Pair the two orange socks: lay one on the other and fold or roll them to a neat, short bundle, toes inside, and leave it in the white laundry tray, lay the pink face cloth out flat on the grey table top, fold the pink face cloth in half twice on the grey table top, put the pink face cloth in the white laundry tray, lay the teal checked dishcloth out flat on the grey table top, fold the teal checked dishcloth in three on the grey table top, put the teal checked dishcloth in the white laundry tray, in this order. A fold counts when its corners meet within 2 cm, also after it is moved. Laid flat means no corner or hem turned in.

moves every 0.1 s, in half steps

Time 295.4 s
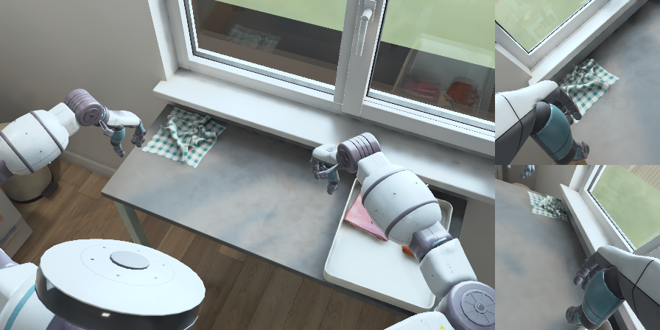C553 R541797457504600491461510592046t521525653i530591655m505591654e599739333 L389804500491599487439484422046t521475653i530409654m506409654e300751404

R391516541e464502576 L505506511500496500500
R391518541499502498500 L506510508500496500500
R391516541 L507508510501496502500
R392516543500502500500e452504577 L505508511503494501500
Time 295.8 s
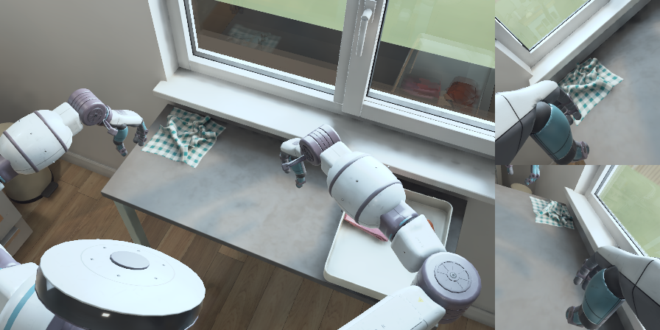C553 R519800465504599490462511592046t521525653i530591655m505591654e590740349 L390805502490599487442484420046t521475653i530409654m506409654e301753406

R394518542498502501500 L507510510502494499500
R392516543 L505510511500496500500
R391518541499500498500 L505510511500496500500
R392516543499502498500e435502574 L507508510500496500500
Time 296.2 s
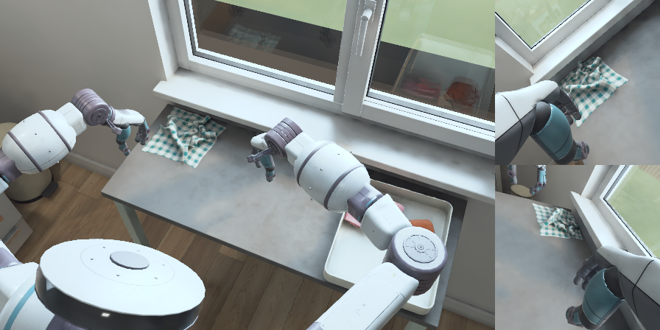C553 R497804473505599488463513592046t521525653i530591655m505591654e578742364 L391807504491599487445484418046t521475653i530409654m506409654e303754407

R391516541e428500574 L506508508500496500500
R391514541e428502568 L506508508500496500500
R393516540500500500500e422510566 L504508509500496500500
R394516542499502498500e417508564 L506508508500496500500
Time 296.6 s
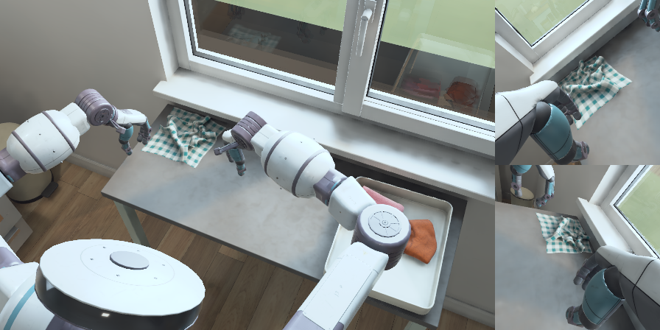C553 R475807482505599487464514592046t521525653i530591655m505591654e563743379 L392809506491599487447484417046t521475653i530409654m506409654e305756409

R392518543e412508562 L504508509
R392516543e407508560 L503508507502496499500
R393518540500502500500e406510554 L502510505
R398518537e404510550 L504508505
